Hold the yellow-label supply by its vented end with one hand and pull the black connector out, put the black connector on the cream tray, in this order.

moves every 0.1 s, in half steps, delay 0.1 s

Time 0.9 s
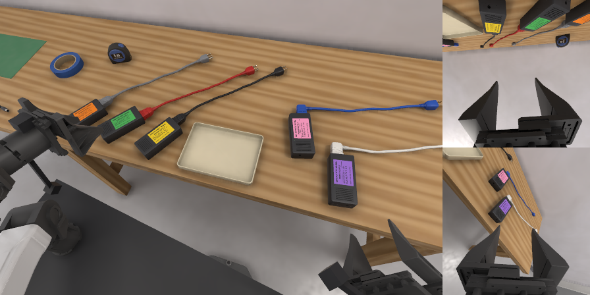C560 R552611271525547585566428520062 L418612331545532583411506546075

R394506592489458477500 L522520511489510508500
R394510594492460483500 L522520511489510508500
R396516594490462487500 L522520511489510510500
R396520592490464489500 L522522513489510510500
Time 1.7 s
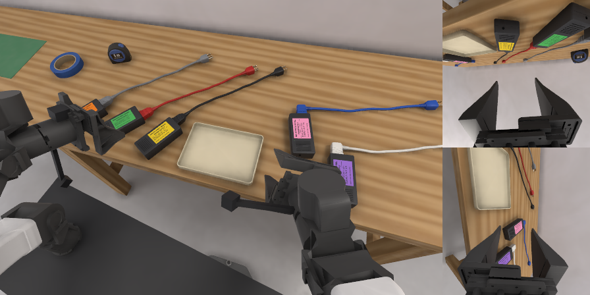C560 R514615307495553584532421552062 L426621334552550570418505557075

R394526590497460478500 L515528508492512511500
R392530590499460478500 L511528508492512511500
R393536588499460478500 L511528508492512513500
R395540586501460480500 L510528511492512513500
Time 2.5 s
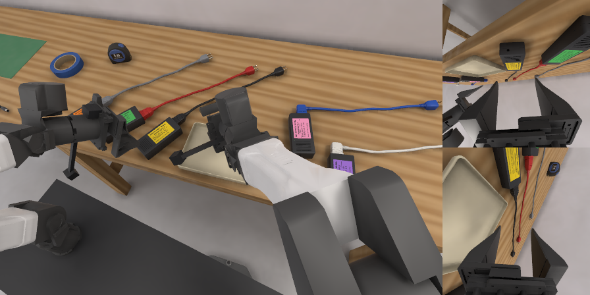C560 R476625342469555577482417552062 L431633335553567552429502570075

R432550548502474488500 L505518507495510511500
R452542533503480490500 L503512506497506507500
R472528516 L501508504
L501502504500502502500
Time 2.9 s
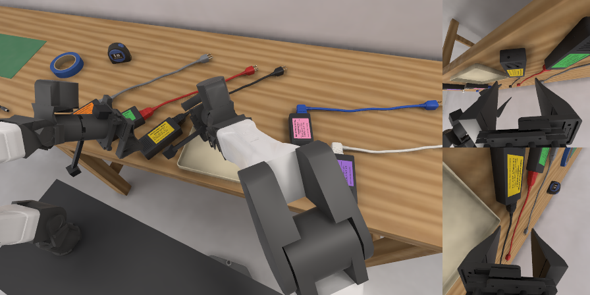C560 R465632352462556574468417546062 L432637336552572546433501574075

L501500504
R496506499
R496506499498498500488
L505504505500500502500
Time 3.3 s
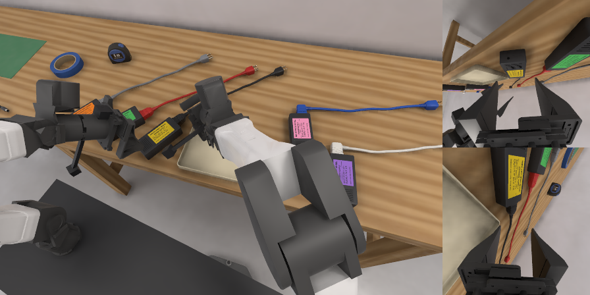C560 R465633352462556574468417546061 L432637336552572546433501574075

R492506497 L511512508
R492508499 L518530512499500504500
L518546512499498504500
R494506499498498500500 L513560506499498504500
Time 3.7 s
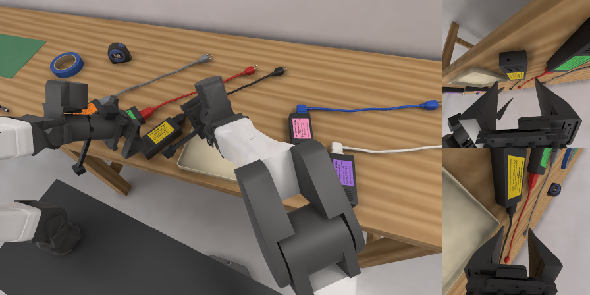C560 R464633352462556573468417546050 L434641337551573546433500574075

R492504499498496502500 L506560501
R490504499 L502550500498500502500
R486504498 L500534500498500502460
R490504499498498502500 L500520500500500500460
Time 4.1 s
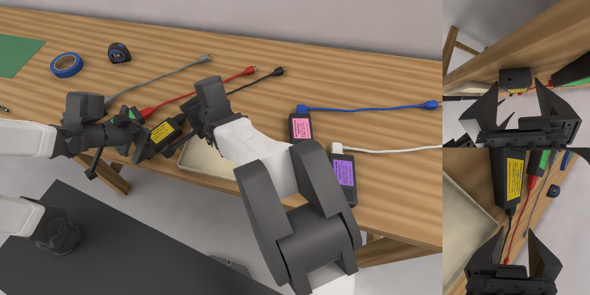C560 R463633352460556573468417546050 L435651338549575545433499574075

R488504502497498505500 L500510500500500500460
R488504502497498505500 L498504500505504503460
R486504502497498505500 L493500507513510506490
R486506500497498507500 L492498511521516509490
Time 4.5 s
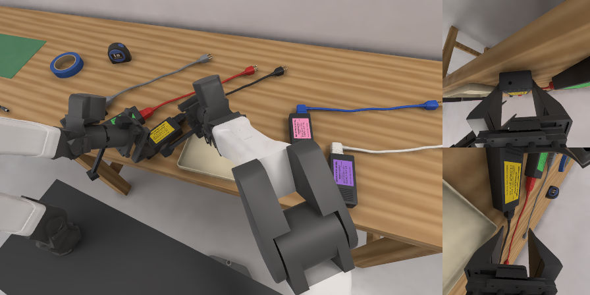C560 R462633353458556572470417547050 L436652338550574546433498575058

R484508502497498507500 L490494518528520510490
R484508504497496507500 L485494520530522512500
R485506506497496507500 L481494523532520512500
R485508506497496507500 L479496525532518512500
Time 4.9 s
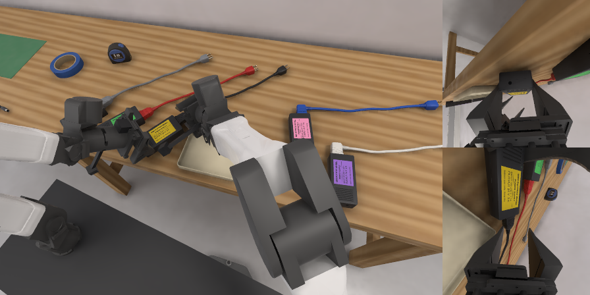C560 R460634354455555571472416547050 L435650340554568549444485582058

R487510506497496505500 L481496525532518510500
R489510506 L485498522532518510500
R493508505496498503500 L487502520529516508500
L488504514521510505500
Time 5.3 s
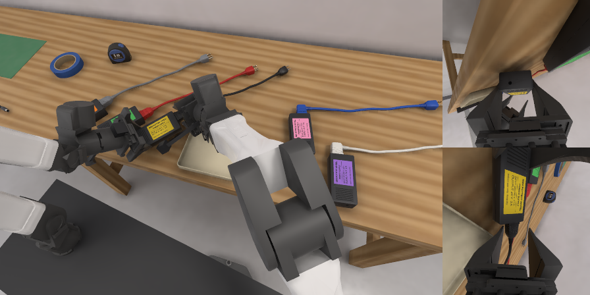C560 R458634356453554569473416547050 L434649344559559555456467583058

hold
hold
R500508500
hold
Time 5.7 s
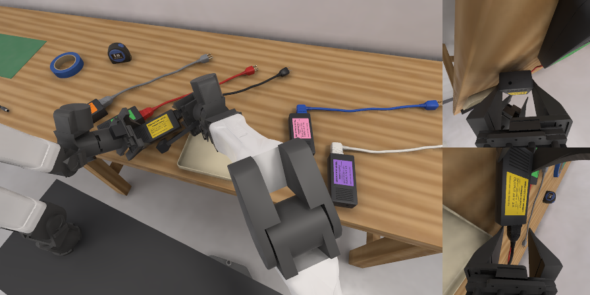C560 R458634356452554569474416548050 L434648346561555557458461582058

R500506500498500500489
R499510506500500500500
R501520518
R495526521502498500500
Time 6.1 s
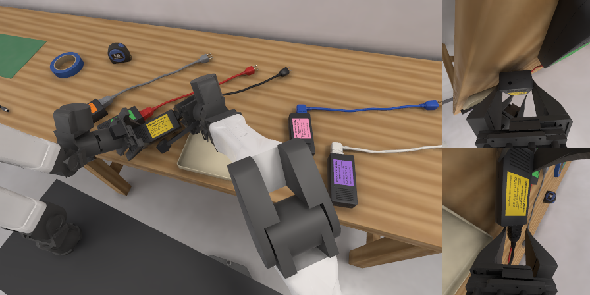C560 R458635356452554569474416548039 L434648346561555557458461582058

R497526521
R500518514
R501510510502500500500
hold
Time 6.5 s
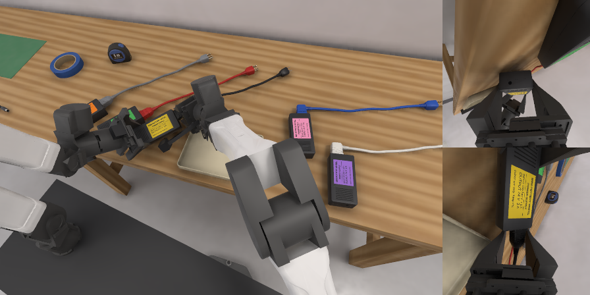C560 R457639359452554570473416547039 L434648346561555557458461582058

R503504504500500500461
hold
hold
hold
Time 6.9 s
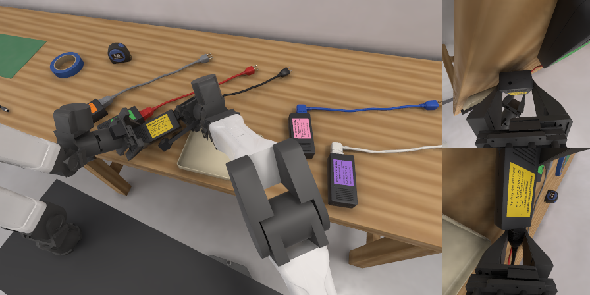C560 R457638360452553570474415546029 L434648346561555557459461582058

L492510497499498504500
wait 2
R549498533501516494500 L474534475485492510500
R598490563506534485500 L457556456474486516500
R639484583514550472500 L444572435465482521500
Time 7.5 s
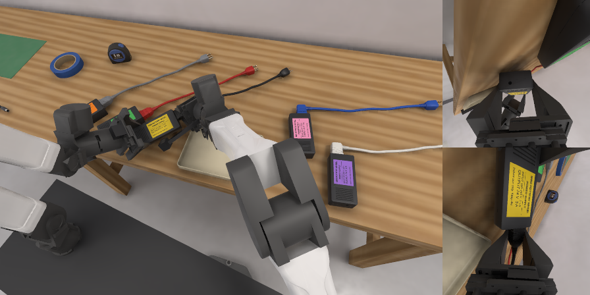C560 R458638361454554570473416547029 L434649346561556557458461582058

R670480599519562465500 L432586421457478526500
R666478604512552488500 L430588419456478529500
R658478603505540509500 L430586419
R661474598513548492500
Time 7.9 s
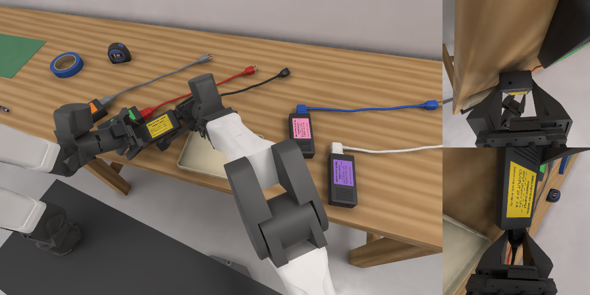C560 R459639361455555571473416548029 L433649346560556557458462582058

R667470597523564464500 L430586419
R664474600517560479500
R656478601507546505500
R659474599513550490500
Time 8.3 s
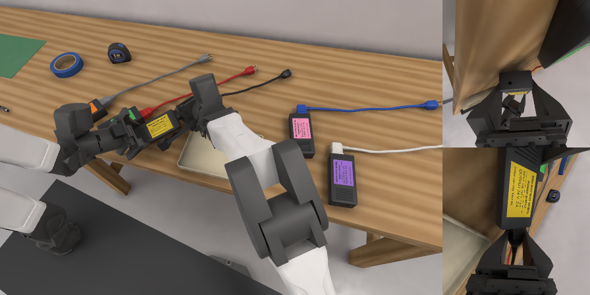C560 R459639361455555570473417548029 L433649346560556557458462582058

R666470600523564462500
R662472602517558479500
R654476603509544507500
R658472601517550492500
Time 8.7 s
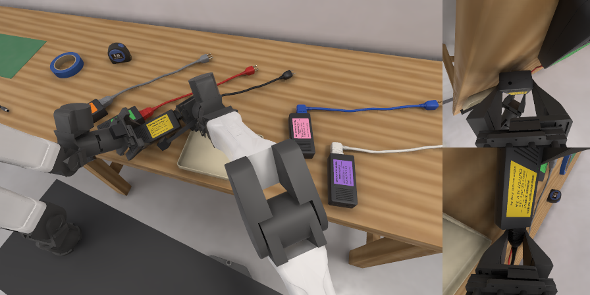C560 R459639361455556570473417549029 L433649346560556556458462583058

R664468600525564464500
R660472601519558479500
R654474601509544507500
R657472599517550490500
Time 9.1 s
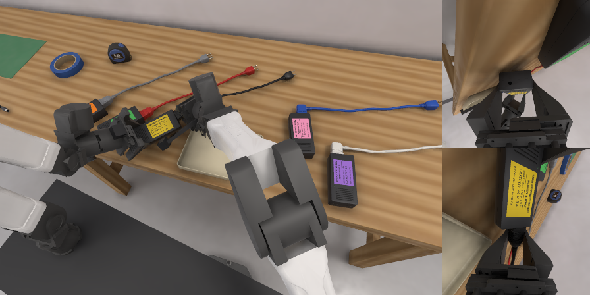C560 R459639361455556570473417549029 L433649345560557556458462583058

R661468598527562464500
R658472601519556479500
R652474602509544507500 L428586419
R658472601517550490500
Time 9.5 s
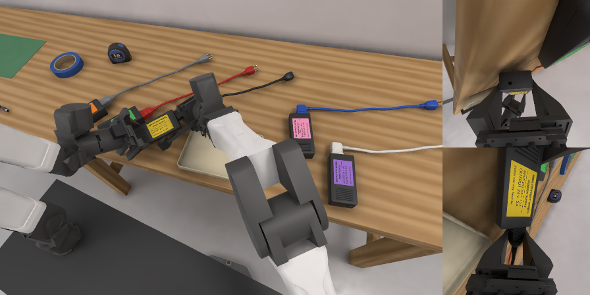C560 R460639361455556570473417549029 L433649345560557556458462583058

R664468600527564462500
R660472601519558479500
R652474602509544509500
R657472599517550492500
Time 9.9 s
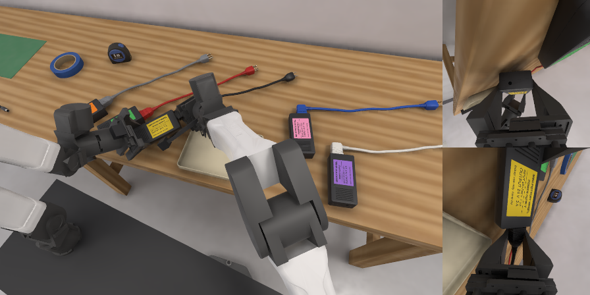C560 R460639361456556570473417549029 L433649345560557556458462583058

R661468598527562462500
R658470601521556479500
R652474602511542507500
R655472599517550492500
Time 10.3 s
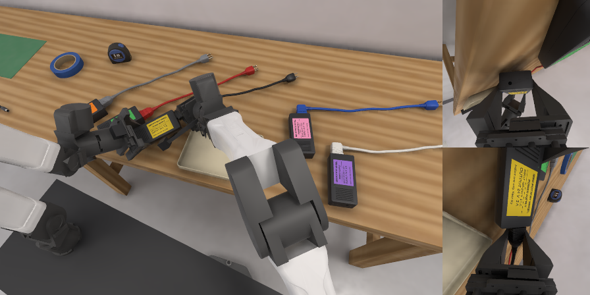C560 R460639361456556570473417549029 L433649345560557556458462583058

R661468598527562462500
R656470601519556479500
R650474602511542507500
R654470599517550492500
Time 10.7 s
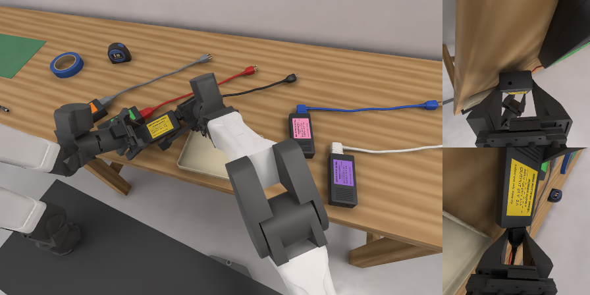C560 R460639362456556570473417549029 L433649345560557556458462583058

R659466599527562462500
R656468601521556479500
R648472602511542507500
R654468599517548492500
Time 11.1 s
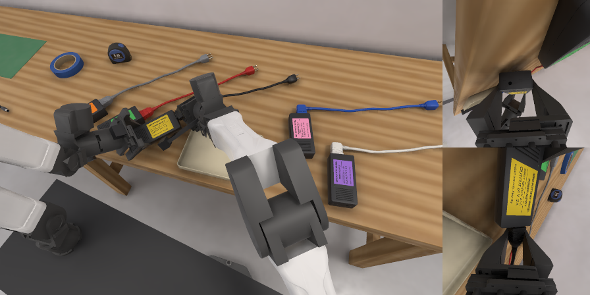C560 R460639362457557571471417549029 L433649345560557556458462583058

R659464597529562462500
R655468599521556479500
R648472602510540511500
R644468601507534519500
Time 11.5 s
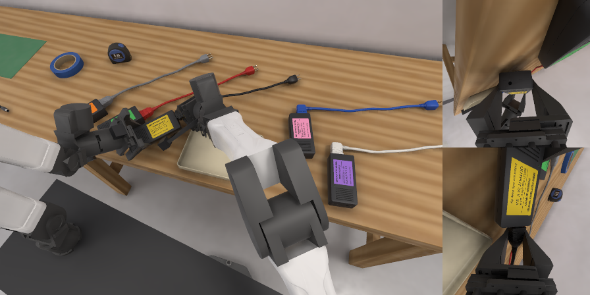C560 R460639362458557571471418549029 L433649345560557556458462583058

hold
hold
hold
R654464601524564468500
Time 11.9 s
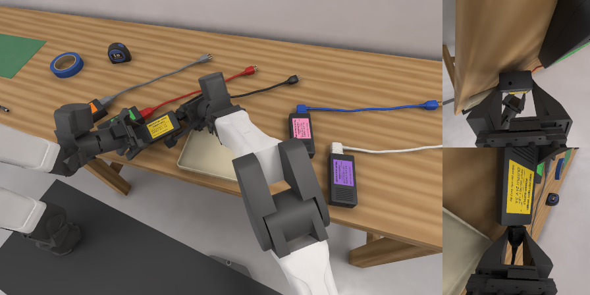C560 R460640361448555565476417551029 L433649345560557556459462583058

R661462598531572451500
R655466599523560475500
R648472600511542507500
R651468598517548492500
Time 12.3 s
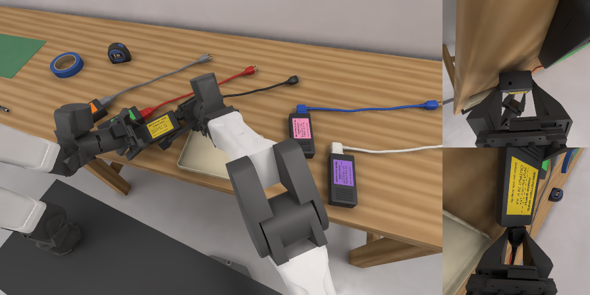C560 R460640362456557570473418550029 L433649345560557556458462583058

R655462597529560462500
R651466598523554479500
R645470599511542508500
R649468596517548492500
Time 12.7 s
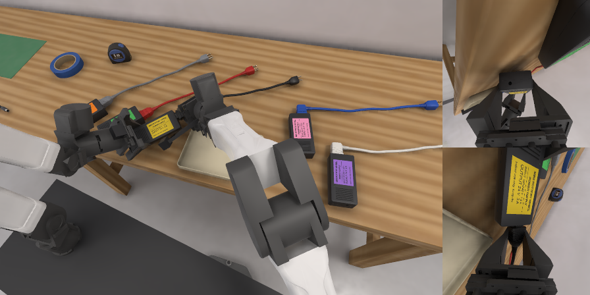C560 R460640362456556570473418550028 L433649345560557556459462583058

R653462595529560462500
R649466598523554479500
R643470597511540508500
R647468596517546494500
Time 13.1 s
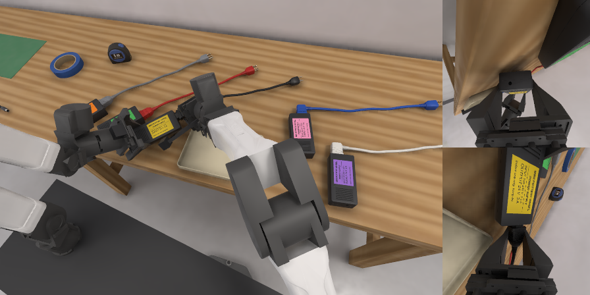C560 R461639362457556570473418550028 L433649345560557556459462583058

R649464594527558464500
R614468575520540483500
R546476540503504524500
R500482516499490533500
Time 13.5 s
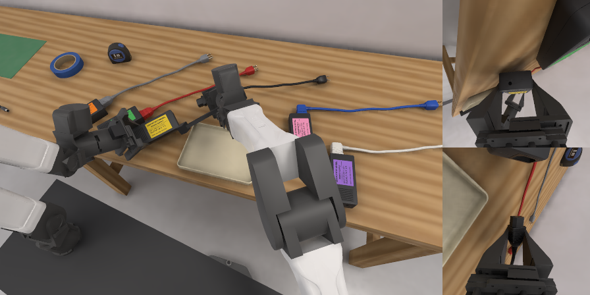C560 R479638372475554580478416550028 L432649346559557557457462582058

R480486505501490520500
hold
R488494502
hold
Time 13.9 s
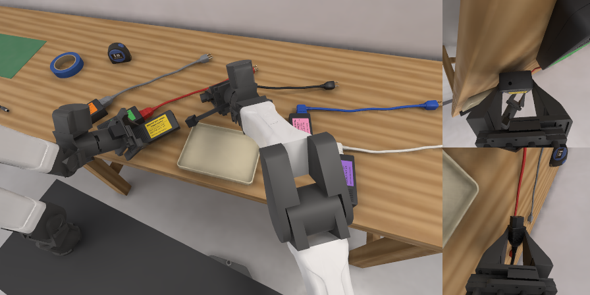C560 R479636373465552578485415550028 L432649346559557557457462582058

R490494499 L440582422
R492488487498498498500 L450568432462484519500
R496486470489496495500 L464552445465486513500
R502482441480494489500 L479538452465484507500
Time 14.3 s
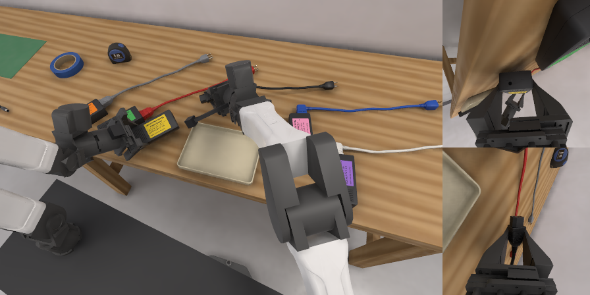C560 R479636372465554577484416552028 L431649346558557558456462581058

R507476418473492484500 L492526461464482501500
R507476404471490482500 L503516467465482497500
R508482400471490482500 L514508474469484492500
R508496398469490480500 L516506473470482490500
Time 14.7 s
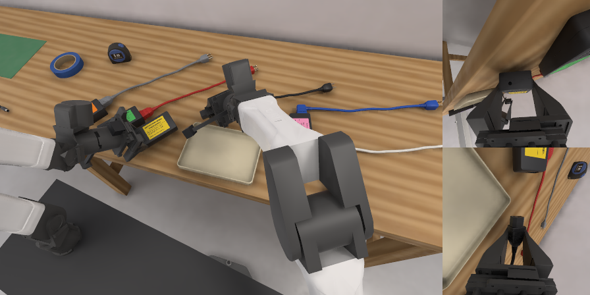C560 R480636356468572562473430566028 L432650343553565555447475581058

R510512398467488480500 L515508476470480490500
R511528404467488480500 L513508480472482490500
R512540413469488482500 L512510482477484491500
R509546432480492487500 L510508486483488494500
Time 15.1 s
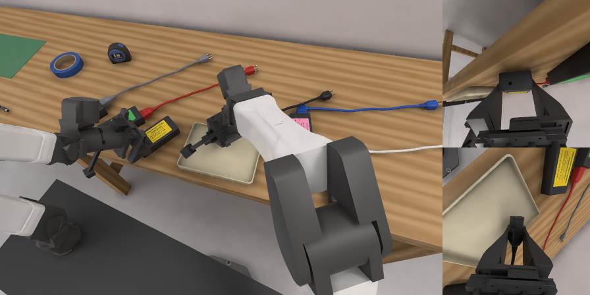C560 R481641337474587541460452578028 L433651339550571549436493577058

R504542455491496493500 L508508489489492495500
R501534476
R499520490
R499512494
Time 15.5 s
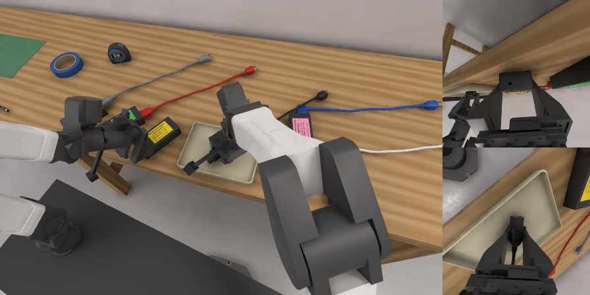C560 R482649329476591534457459580028 L435652338550572548432498573058

hold
hold
R504514485495500495510 L499506494496500501517
hold
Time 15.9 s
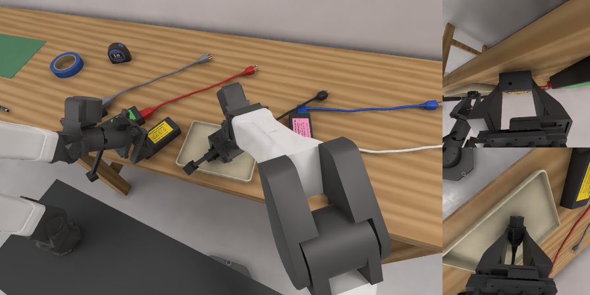C560 R482649330475590536457456579028 L435652338550572548432498573058

hold
hold
R509516479 L499500496
R512506474 L501490496
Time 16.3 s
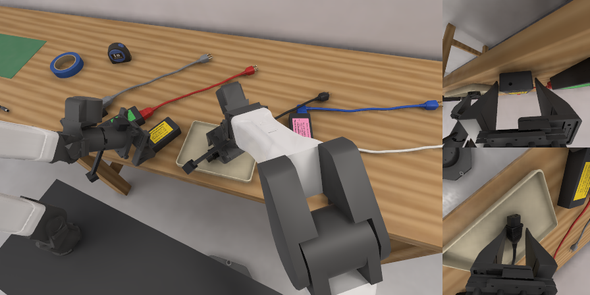C560 R481648331475589537457455579038 L434652338550572548432499573075

R516492469493498495500 L504472497
R519466463499498496500 L502442502
R519438465510500501536 L503420504
R521420463519500507500 L500414500
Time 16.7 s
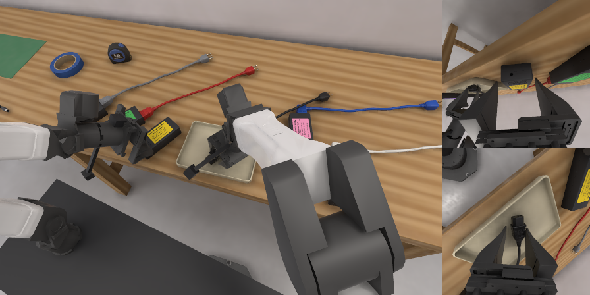C560 R484645326476590535456457579041 L435646337550573547432499573075

R521416463526500510500 L497426496
R521426461524500511500 L499446492
R518442459521500509500 L499464496
R515462466515500506500 L498480500
